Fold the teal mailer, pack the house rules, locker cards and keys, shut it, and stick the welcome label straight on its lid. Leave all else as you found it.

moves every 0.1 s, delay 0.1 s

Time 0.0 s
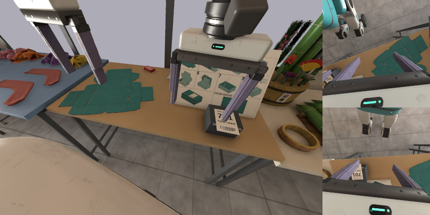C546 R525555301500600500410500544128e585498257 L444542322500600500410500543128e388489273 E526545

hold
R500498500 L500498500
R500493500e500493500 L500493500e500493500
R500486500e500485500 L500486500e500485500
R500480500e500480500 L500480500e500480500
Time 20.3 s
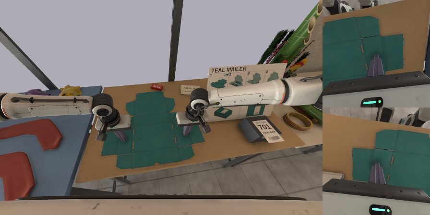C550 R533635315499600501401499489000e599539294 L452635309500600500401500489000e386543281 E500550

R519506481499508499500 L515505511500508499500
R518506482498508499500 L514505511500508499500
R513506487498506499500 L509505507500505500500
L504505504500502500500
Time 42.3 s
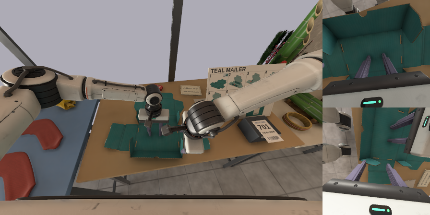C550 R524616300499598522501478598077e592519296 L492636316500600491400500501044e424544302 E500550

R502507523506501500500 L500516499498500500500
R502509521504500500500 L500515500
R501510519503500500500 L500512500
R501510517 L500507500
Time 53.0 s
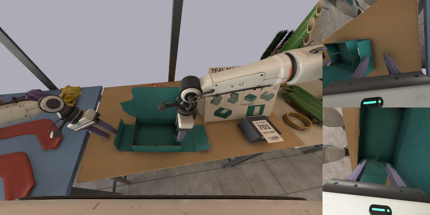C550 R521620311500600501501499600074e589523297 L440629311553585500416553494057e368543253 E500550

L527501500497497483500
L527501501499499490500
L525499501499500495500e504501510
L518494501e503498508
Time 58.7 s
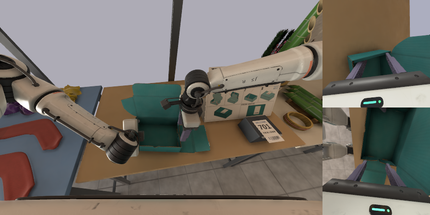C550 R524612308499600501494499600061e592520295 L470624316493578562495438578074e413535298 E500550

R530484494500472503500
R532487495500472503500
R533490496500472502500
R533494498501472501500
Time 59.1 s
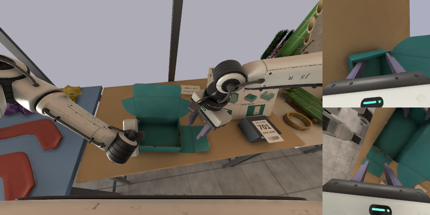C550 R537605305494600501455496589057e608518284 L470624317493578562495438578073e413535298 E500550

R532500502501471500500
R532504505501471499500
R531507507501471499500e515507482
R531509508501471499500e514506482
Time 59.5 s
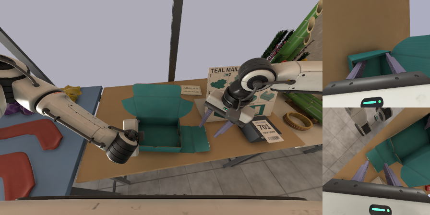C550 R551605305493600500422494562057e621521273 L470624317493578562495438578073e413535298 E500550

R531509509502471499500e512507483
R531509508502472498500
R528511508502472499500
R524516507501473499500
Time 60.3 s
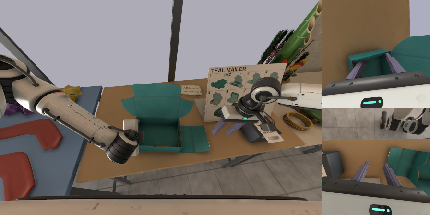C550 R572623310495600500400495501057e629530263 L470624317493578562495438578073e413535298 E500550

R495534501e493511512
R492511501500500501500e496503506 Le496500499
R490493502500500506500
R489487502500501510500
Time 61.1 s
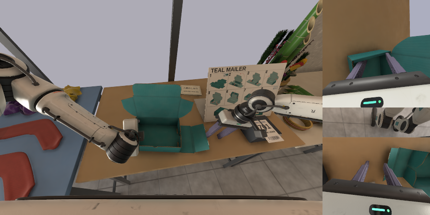C550 R564629310476597500403476501055e629534262 L470624317492578562495438578073e413534299 E500550

R476500501500500513500
R475502501500500514500
R472504499497504518500
R470505498494509523500
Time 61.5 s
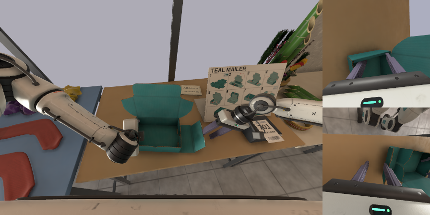C550 R554628310456590501410456502056e630537260 L470624317493578562495438578073e414534299 E500550

R471504498495508523500
R473501500498504519500
R473500501499501511500
R474500501499500505500e494504512
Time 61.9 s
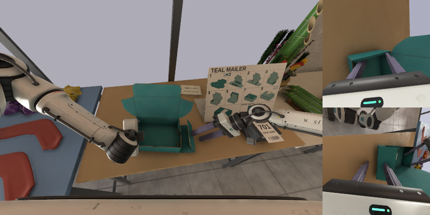C550 R542629309431572501428432513057e631543258 L470624317492578562496438578073e414534299 E500550

R481495501500500502500e495498510
R488490501
R491487501500499500500
R490486502501498499500
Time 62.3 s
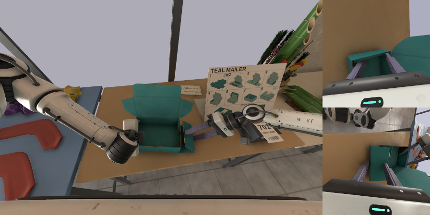C550 R535626309429570501430429513057e629544261 L470624317493578562496438578073e414535299 E500550

R485485503503496499500
R480486504505495498500
R477489505507495497500
R476493506511495496500
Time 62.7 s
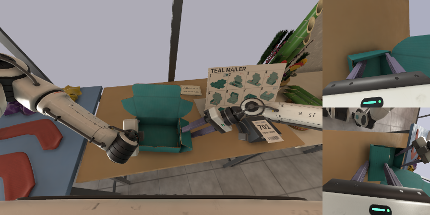C550 R530619310431573501427432505058e628541264 L469624317492578562496437578073e414535299 E500550

R475500507516493493500
R475505508518492492500e483484525
R482508507514494495500e488490518
R491506505
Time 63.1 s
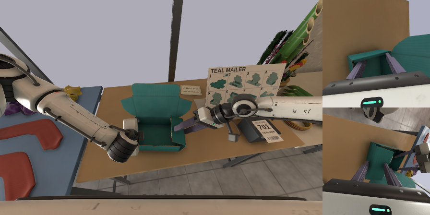C550 R521618312439579511421441485057e624534271 L469624317492578562495437578073e414535299 E500550

L502515495
hold
hold
hold
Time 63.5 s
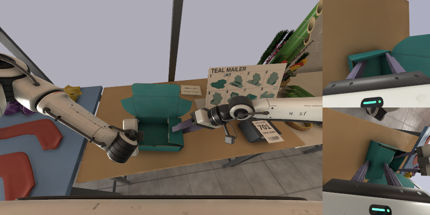C550 R520618312439578513421441482057e622534273 L469624317492578562495437578073e414535299 E500550

R500501503
R500502503
hold
hold
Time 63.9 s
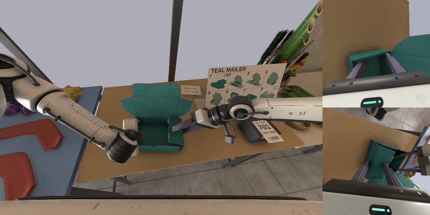C550 R520618312439578513421441482057e622534273 L469624317492578562495437578073e414535299 E500550

hold
R495504505508495492513
R491505508515491484500
R492506508517490481500
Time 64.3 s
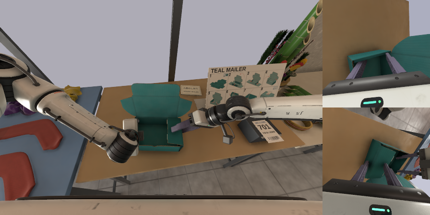C550 R519619313445582516418449474057e621533275 L469624317491578562495437578073e413535299 E500550

R497507507517490480500
R501507505515490479500
R502506504514491478500
R503504504514490478500
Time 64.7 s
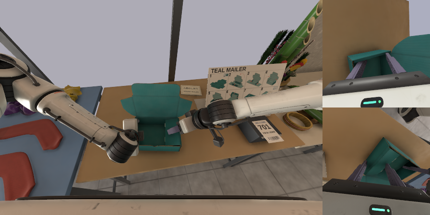C550 R518621315468590530413484453070e609529286 L469624317492578562495437578073e414535299 E500550

R504503503513489478500
R504502503512488478500
R504501502511488478500e455488518
R505501501510487478500e454488515
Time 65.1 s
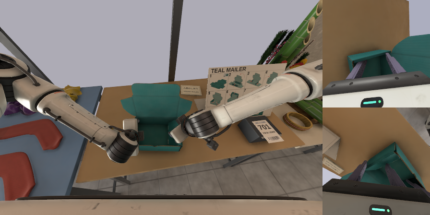C550 R519621316490589545423522440071e593526296 L469624317492578562495437578073e414535299 E500550

R508502501509486478500
R508502501507484479500
R506503501504482480500
R503504501501484484500
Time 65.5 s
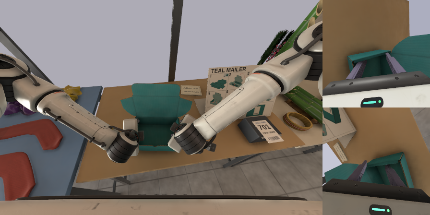C550 R521621316505582557450551430071e575521301 L469624317492578562495437578073e414535299 E500550

R500507501499487489500
R500510501498489492500
R501511501498491493500
R501511501498491492500
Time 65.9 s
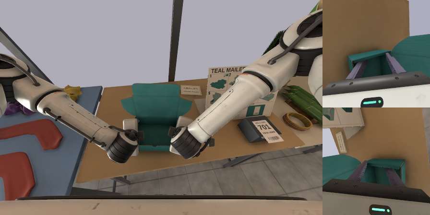C550 R520623316507581558473558423071e568519302 L469625317492578562495437578073e414535299 E500550

R501513500497489491500
R501514500497490492500
R501516500496491493500
R501518500496494495500
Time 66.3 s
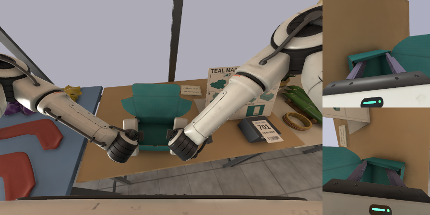C550 R519624317507580560488560421073e563519302 L469625318492578562495437578073e414535299 E500550

R502519500
hold
hold
hold
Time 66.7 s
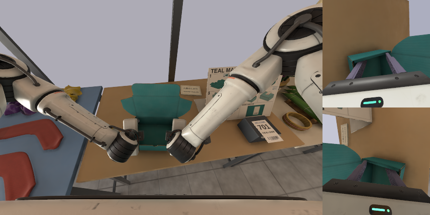C550 R519625317508578562491562422073e560519302 L469625318492578562495437578073e414535299 E500550

R501496500490503510503 L501493498488495486510
R501475501486508522500 L498471500484489475500
R509462502486513525504 L488457503485485475505
R520462500487515521500 L478456501487486480500
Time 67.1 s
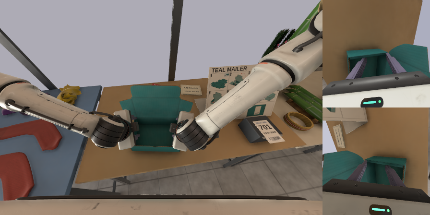C551 R519617316497585552473549417073e573514298 L468616317504586551474451583083e401529291 E500550

R536478500491510512500e576499464 L462466501492491488500e444484442
R551492501e577522460 L449475501
R559500500e571526453 L444480500
R557501499e559525448 L446482500
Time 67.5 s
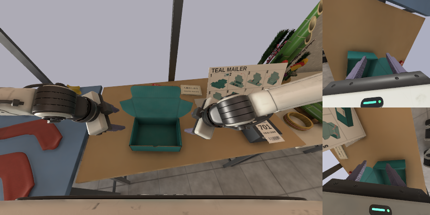C550 R537609317489589544457535417075e607513283 L450602317512589544459464584075e376523266 E500550

R535501499e535519465 L465490499
Re511508489
hold
L499502501
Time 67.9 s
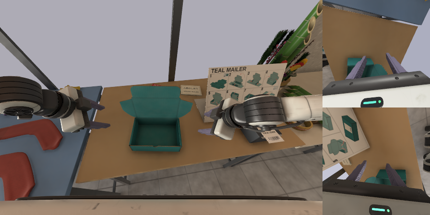C550 R549609316489589544457535417075e624520268 L438598317512589544459464584075e367527249 E500550

hold
L500500500500500500500
R501501500
hold
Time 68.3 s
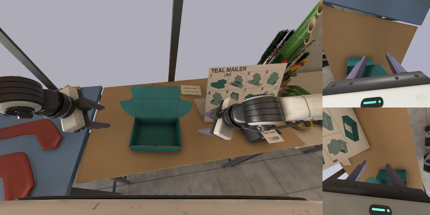C550 R549609317490589544457536417075e623520269 L438598317512589544459464584075e367526249 E500550

R500500499
hold
hold
hold
B497500496
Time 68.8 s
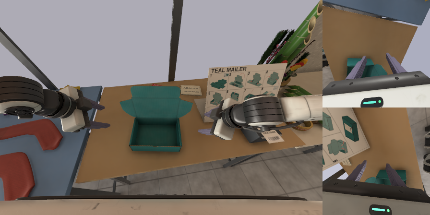C550 R549609316490589544457536417075e623520268 L438598317512589544459464584075e367526249 E500550

B488500486
B475501471
R501499498 B462501456
L501499499 B451502444
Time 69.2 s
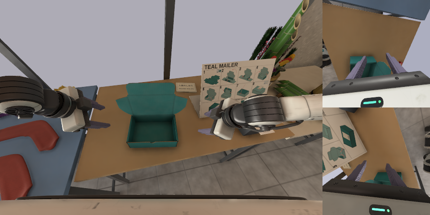C551 R549609316490589543457535417075e622520272 L438598317512589543459465584075e366526248 E500550

R501500499 B444503436
R501500499 B440504431
B439504429
L500500500 B441504431
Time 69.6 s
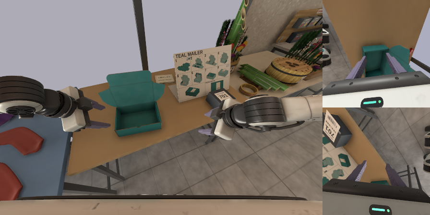C550 R550609316490589544457536417075e622520275 L438598317512589544459464584075e366526249 E500550

B446503438
B454503447
L499501500 B465502459
R499501501 B478501473
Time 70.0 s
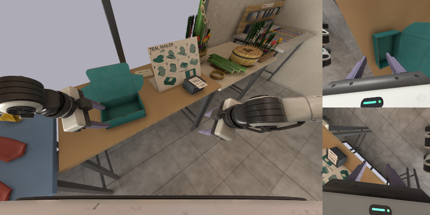C550 R550609316489589544457536417075e623521272 L438598318511589544459464584075e366526250 E500550

B491500488
R499501502 L499501501 B503500494
B513500491
B522499482
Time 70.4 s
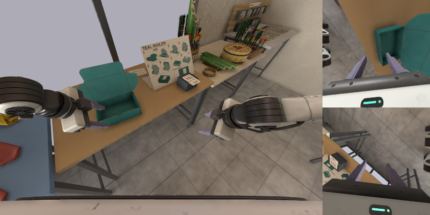C550 R549609316490589544457536417075e623520268 L438598317512589544459464584075e367527248 E500550

B531499473
L501501502 B539499464
B546498458
B552498452
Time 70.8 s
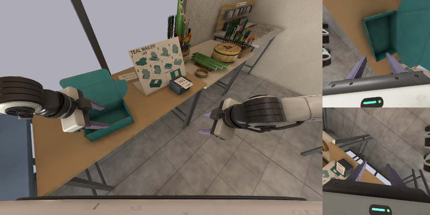C550 R549609316490589544457536417075e623520268 L438598317512589544459464584075e366527245 E500550

R501501500 B558497447
B563497443
B566496441
B568496439
